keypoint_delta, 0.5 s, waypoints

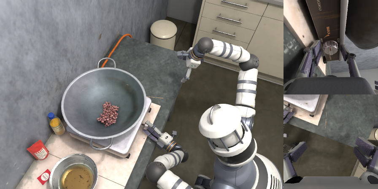R 208 1031 846, -30 94 17, 4 -17 99, 120. L 37 1258 638, -73 -3 68, 10 -99 7, 54. Camera 1304, 0 83 56, 100 0 0

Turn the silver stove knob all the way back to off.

R500500500500501496500499505 L500500500497526498503474502
